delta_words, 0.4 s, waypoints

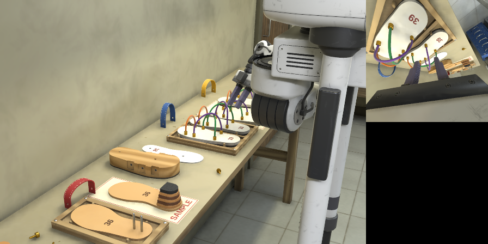R 190 520 1487, -51 80 -30, 49 -2 -87, 36. Base. Camera 659, 0 37 93, 100 0 0

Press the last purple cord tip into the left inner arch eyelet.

R right 9 up 75 away 4 tipaway 0 B500500500
